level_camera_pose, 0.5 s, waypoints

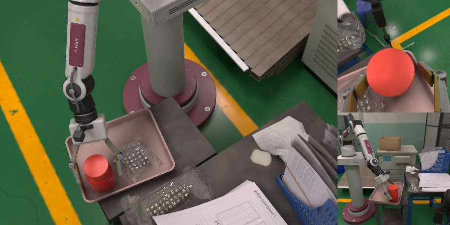R -268 1200 529, 11 79 -60, -98 0 -17, 110. Camera 1233, -5 85 52, 100 5 0
R433800382511579440402500483110

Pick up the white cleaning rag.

R432786387511579440402500483110
